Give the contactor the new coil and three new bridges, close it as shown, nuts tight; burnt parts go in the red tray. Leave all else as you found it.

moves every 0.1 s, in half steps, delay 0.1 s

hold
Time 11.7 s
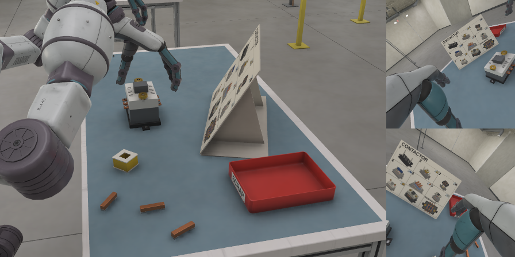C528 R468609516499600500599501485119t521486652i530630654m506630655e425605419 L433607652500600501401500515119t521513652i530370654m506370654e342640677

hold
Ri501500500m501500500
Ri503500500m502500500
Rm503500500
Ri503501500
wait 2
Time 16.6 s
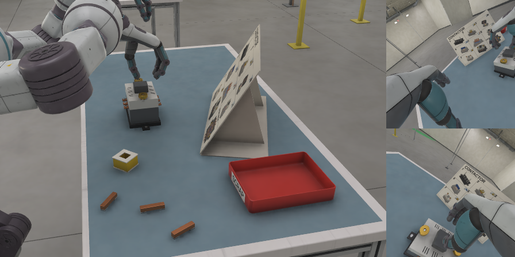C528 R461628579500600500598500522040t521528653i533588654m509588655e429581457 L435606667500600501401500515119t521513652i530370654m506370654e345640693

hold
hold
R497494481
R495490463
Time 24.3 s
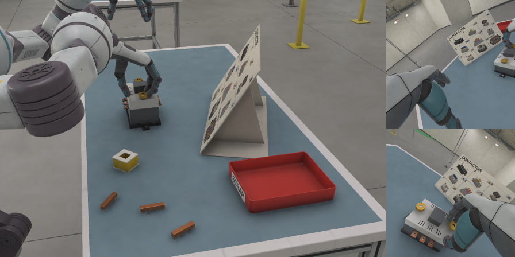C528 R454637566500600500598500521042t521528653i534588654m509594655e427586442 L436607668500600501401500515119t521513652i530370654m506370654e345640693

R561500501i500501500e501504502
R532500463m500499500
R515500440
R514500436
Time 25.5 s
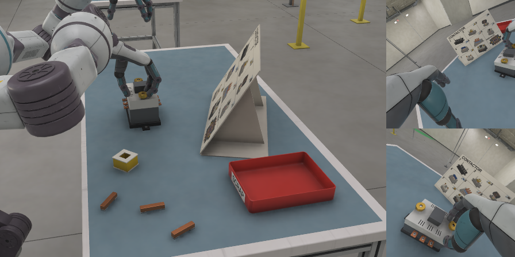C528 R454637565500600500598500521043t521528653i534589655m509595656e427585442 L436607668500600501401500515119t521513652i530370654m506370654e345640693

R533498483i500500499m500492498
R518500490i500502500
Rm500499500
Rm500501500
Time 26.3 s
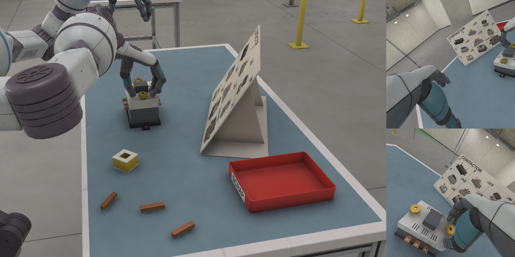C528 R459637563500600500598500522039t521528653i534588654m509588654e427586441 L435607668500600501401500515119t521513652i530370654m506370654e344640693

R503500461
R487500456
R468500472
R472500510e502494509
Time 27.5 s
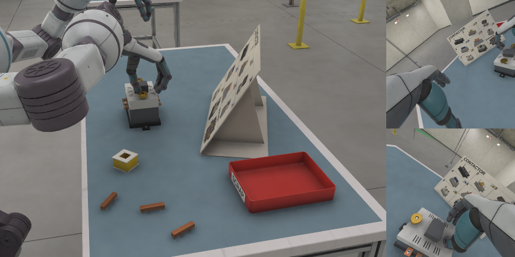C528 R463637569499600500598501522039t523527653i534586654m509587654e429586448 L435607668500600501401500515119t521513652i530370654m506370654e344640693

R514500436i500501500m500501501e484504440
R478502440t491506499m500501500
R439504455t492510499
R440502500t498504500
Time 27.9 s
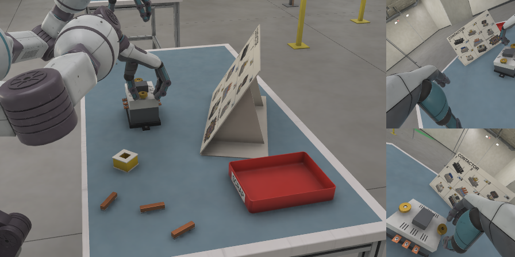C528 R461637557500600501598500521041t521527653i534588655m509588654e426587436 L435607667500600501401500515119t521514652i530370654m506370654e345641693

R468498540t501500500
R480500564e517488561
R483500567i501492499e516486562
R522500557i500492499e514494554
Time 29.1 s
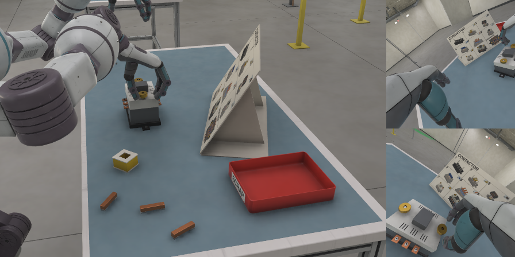C528 R461637557500600501598500521040t521527653i534588655m509588654e426587436 L435607667500600500401500515119t521514652i530370654m506370654e344640693

R469498541t501500500
R480498564t502499500
R481502568i500493499
R522500557i500492499
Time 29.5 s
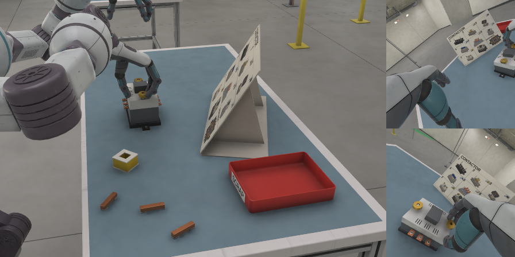C528 R455637563500600500598500521043t521528653i534591655m508593656e427586440 L436607668500600501401500515119t521514652i530370654m506370654e344640693

R563498541i500498499m501492498e511500541
R561498501i501502500
R530500464m500499500
R516498442m500501500
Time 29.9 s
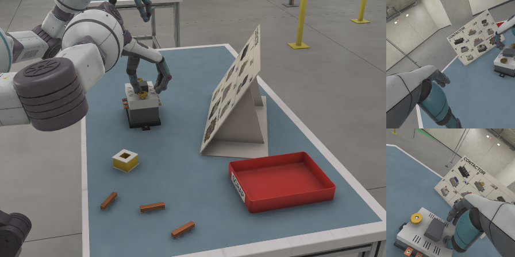C528 R463637569499600500598501522039t523527653i534587654m509587654e429586447 L435607668500600500401500515119t521514652i530370654m506370654e345640693

R514498436
R478500440t490506499m500501500e482500444
R437504456t492510499e483490454
R438502500t498504499
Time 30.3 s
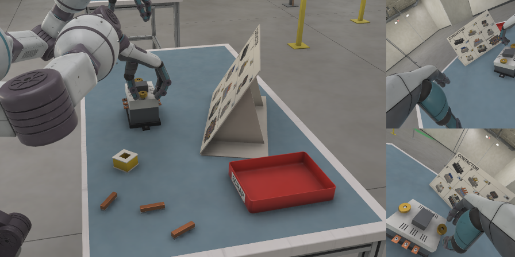C528 R461636557500600500598500521040t520527653i534587654m509588654e426587436 L436606667500600500401500515119t521514652i530370654m506370654e344640693

R468502540t501500500
R481498565t502499500i500497500
R481500568i500492499
R522498557t501499500i500492499m500498500e514494554
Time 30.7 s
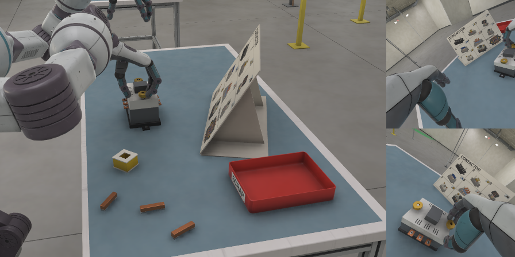C528 R455637563500600500598500521043t520528653i534591655m509593655e427586440 L436607668500600501401500515119t521514652i530370654m506370654e345640693

R563500541i500498500m500493499e511502541
R562498503i501503501e502506499
R531502466i501504501e493508467
R516500442e487508443
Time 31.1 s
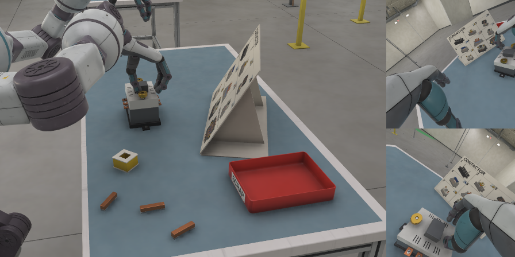C528 R463637569499600500598501522040t522527653i534587655m509588654e429586448 L435607668500600501401500515119t521514652i530370654m506370654e344640693

R514500442t496502500e486508446
R494504474t492507500e494502477
R465510514t495509499e503498513
R462506529t498504500e505492522
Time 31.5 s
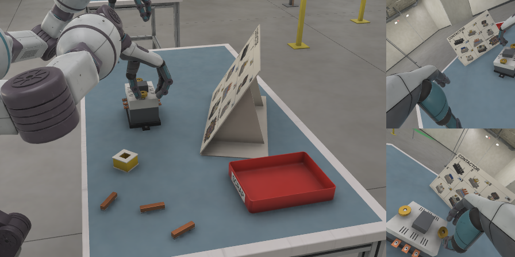C528 R463637561500600501598500521040t521527653i534588655m509588654e426587439 L435606667500600501401500515119t521514652i530370654m506370654e344640693

R480502517t501500500e503496513
R497498503
R500500497
hold
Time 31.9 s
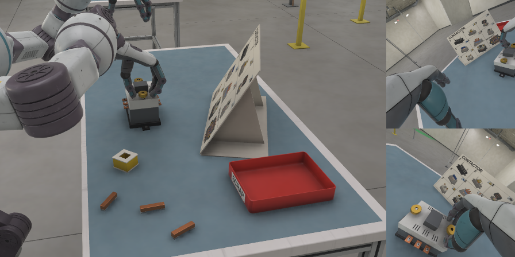C528 R459637564500600500598500522039t521529653i534588655m509588654e427586442 L435607668500600500401500515119t521514652i530370654m506370654e345641693

hold
hold
R500500503
hold
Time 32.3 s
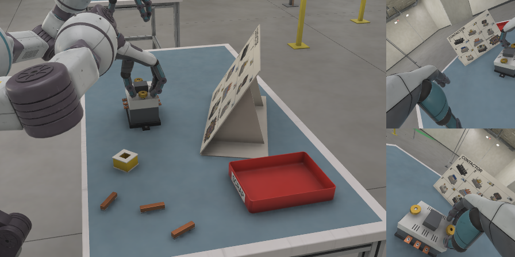C528 R459637564500600500598500522039t521528653i534588655m509588654e427586442 L435607668500600500401500515119t521514652i530370654m506370654e345640693

hold
hold
R497500500500514500500t500502500i500497500m500498500
R499500498500532500500t500505500i500494500m500495500
R499500498500548500500t500505500
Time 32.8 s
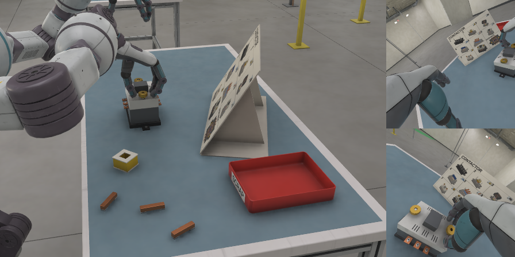C528 R459637564500600500598500519038t521528653i534588655m509587654e428586442 L435607668500600501401500515119t521514652i530370654m506370654e345640693

R500502500500552500500t500505500i500494500m500495500e508482550
R498502501500536500500t500505500i500494500m500495500
Rt500504500i500494500m500495500
R500502500497502500500t500505500i500494500m500495500
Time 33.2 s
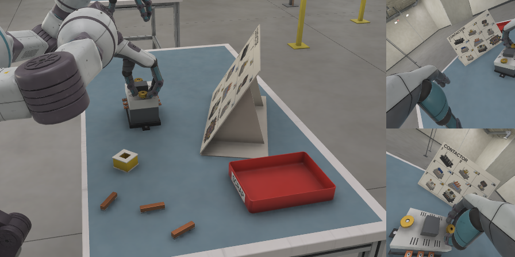C528 R459637564500600501599500488025t521535653i534580655m509581654e429583450 L435606668500600501401500515119t521514652i530370654m506370654e344640693

Rt500505500i500494500m500500499
Rt500500499i500494500m500501500
Rt500500499
R500498500500496500500t501507498i499497499m500495499
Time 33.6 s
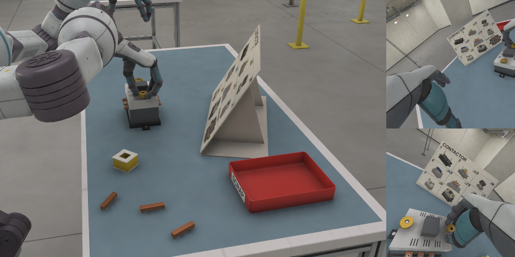C528 R459637564500600500599500487019t521537654i534573655m509580655e429583451 L435607668500600501401500515119t521514652i530370654m506370654e344640693

R499498498500490500500t501513497i498496498m500493498
R499496498500480500500t501510499i499498499m500495499
R500496500500468500500t501510498i499497498
R502496499500462500500t501510498i499496498m500494498
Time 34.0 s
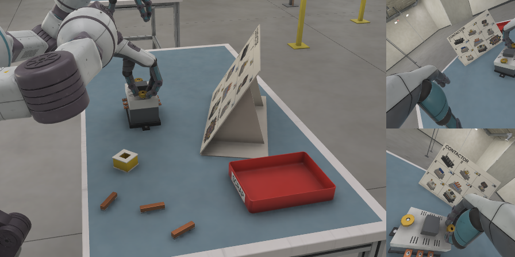C528 R459637564500600500600500494017t521538653i534573655m509579655e429583449 L435607668500600500401500515119t521514652i530370654m506370654e344640693

R502498499500460500500t501512497i499495498
R500498500503460500500t501513496i499494498m500493497e491512458
R500498500503460500500t501515496m499492497
R502498499502460499500i499494498
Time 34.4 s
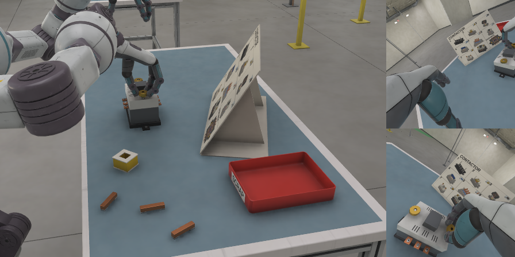C528 R459637564500600499598500522017t522538653i534572654m509579655e427586442 L435607668500600500401500515119t521514652i530370654m506370654e344640693

R502498499500462500500
R503496500501464502500
R503496500501470502500
R503494500503482500500
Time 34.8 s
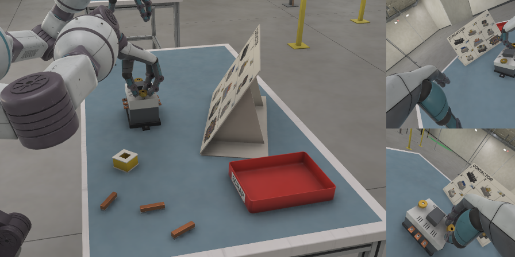C528 R458636564500600499588500547016t522538653i534572654m508579655e426589436 L435607668500600500401500515119t521514652i530370654m506370654e344640693

R501492502
R501488502
R501482502500500500500
R501474502t500513497i499495499m500494498e498480504
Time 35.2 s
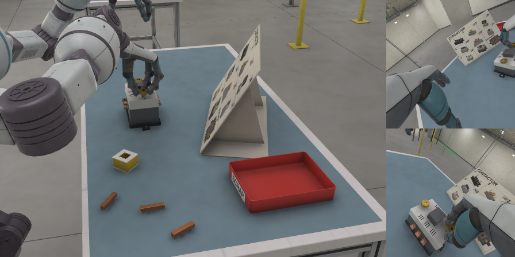C528 R459635564500600500584500554016t522538653i534572654m508579655e426591434 L435607668500600501401500515119t521514652i530370654m506370654e344640693

R507468505t500511497i499497499m500495498e498472507
R517470514i499496499e503480519
R530480530t500510497e509488532
R547494547m500493497
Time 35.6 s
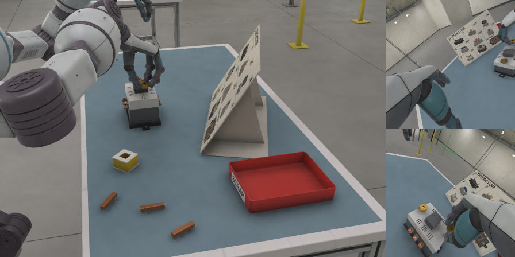C528 R460629565500600500584500554017t522539653i534573655m508579655e425586435 L435606668500600501401500515119t521514652i530370654m506370654e345640693

R563502560
R572514567
R572530567t500512497
R565552563t500513496i499495498m500493497e517528567
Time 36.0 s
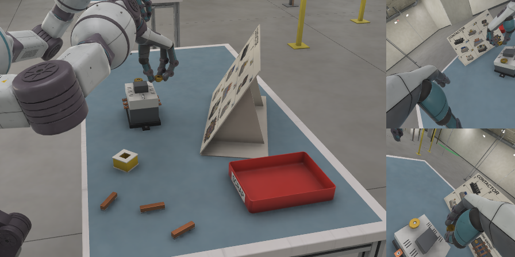C528 R472629576499600500584501554017t521538653i534572655m508579655e429587448 L435607668500600501401500515119t521514652i530370654m506370654e344640693

R559568555t500515496i499494498m500492497e514534561
R552580550e512546552
R549584545e511552551
R539578538e507542539
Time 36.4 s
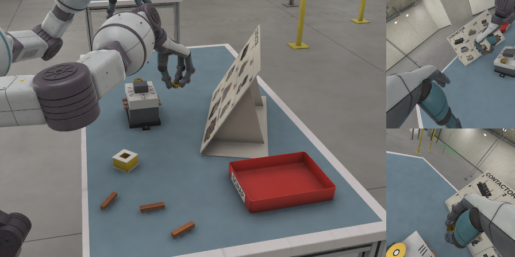C528 R484642588499600500584501554016t521539653i534572654m509579655e432594461 L435607668500600501401500515119t521514652i530370654m506370654e345640693

R527570527
R514560514
R505554503
R500540500
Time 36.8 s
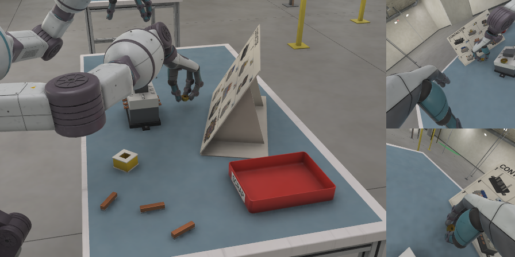C528 R490656594499600500584501554016t521539653i534572654m509579655e433602468 L435607668500600501401500515119t521514652i530370654m506370654e344640693

R498526501
R500512500
hold
hold
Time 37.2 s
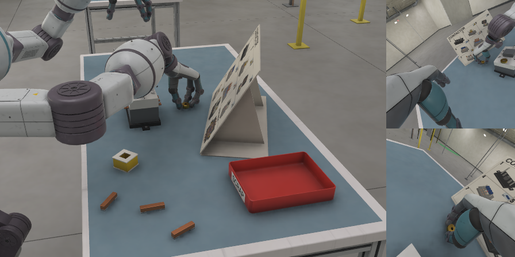C528 R490662594500600500584500554016t521539653i534572654m509579655e434606468 L435607668500600501401500515119t521514652i530370654m506370654e344640693

hold
R500502500t501510497i499496498m500493497
Rt500504499i500499499m500498499
R500500500t500499500i500501500m500501500
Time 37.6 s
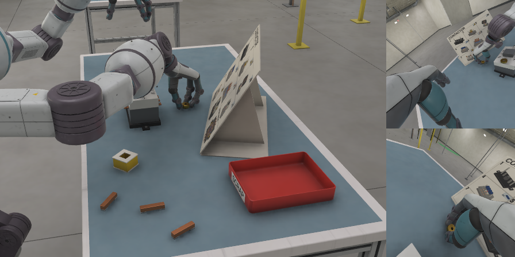C528 R490662594500600500584500554016t521539653i534572654m509580655e434606468 L435607668500600501401500515119t521514652i530370654m506370654e344640693

R500496500
R500478500t500499500i500501500
R497454500t500499500m500501500e500472500
R489426499500502500500t500497500i500503500m500503500e497450497
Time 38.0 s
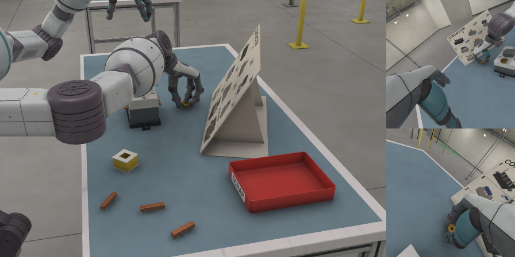C528 R490660594500600500584500554020t521537653i534574654m509581655e434606468 L435607668500600501401500515119t521514652i530370654m506370654e344640693

R479406500500506500500t500493500i500509500m500507499e496440498
R469396500500508500500t501491500i499513500m500509499e494436500
R460398499500510500500m500506500e494440502
R448406500500514500500m500502500e492438499
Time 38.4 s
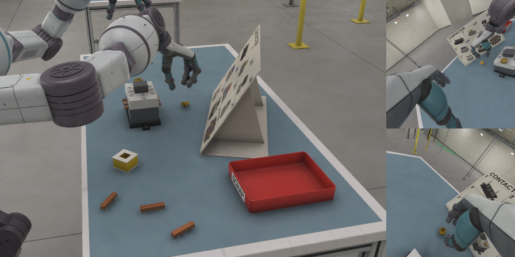C528 R485641594500600501586500550036t521530653i534584654m509589654e433595468 L435607668500600501401500515119t521514652i530370654m506370654e344640693

R436422499498518501500t500499500m500498500e491440502
R419444500498522501500e490446503
R406464500498524501500e491456508
R401478500498524501500e485438507
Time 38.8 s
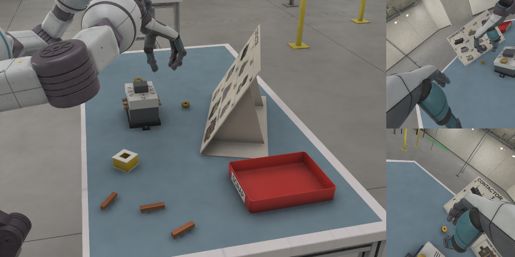C528 R471626593500600501592499538040t521528653i533588654m509588654e431583468 L435607668500600500401500515119t521514652i530370654m506370654e344640693

R408486499498524501500e480424517
R428490498498520501500e482434515
R449504498498514501500
R474516501
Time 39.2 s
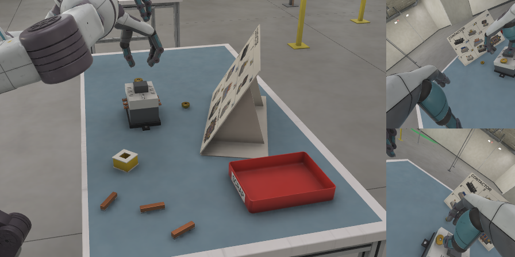C528 R454623593501600501597499524040t521528653i533588654m509588654e428571469 L435607668500600500401500515119t521514652i530370654m506370654e345640693

R490526501
R500522500
R500510500
hold
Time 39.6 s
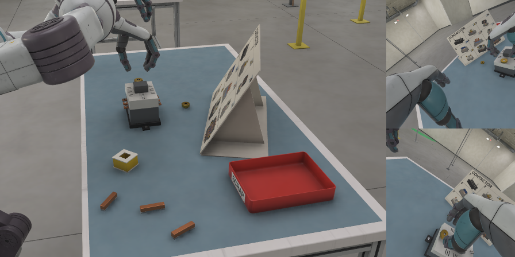C528 R452627593500600500597499522040t521528653i533588654m509588654e428572470 L436607668500600501401500515119t521514652i530370654m506370654e345640693

hold
hold
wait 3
R500500497
hold
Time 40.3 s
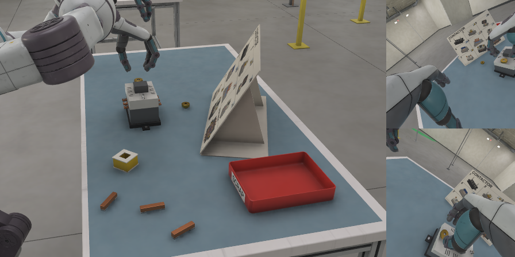C528 R452627593500600500597500522040t521528653i533588654m509588654e428572470 L435607668500600501401500515119t521514652i530370654m506370654e345640693

hold
hold
R500512500
R500524500
